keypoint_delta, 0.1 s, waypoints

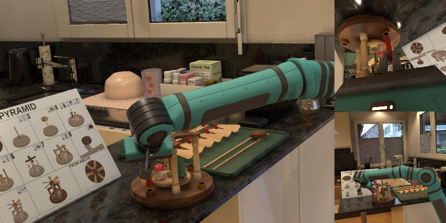R -85 447 1207, -11 71 69, -99 0 -16, 13. Camera 1469, -2 25 97, 100 8 0

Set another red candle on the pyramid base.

R500506500495499500504499501
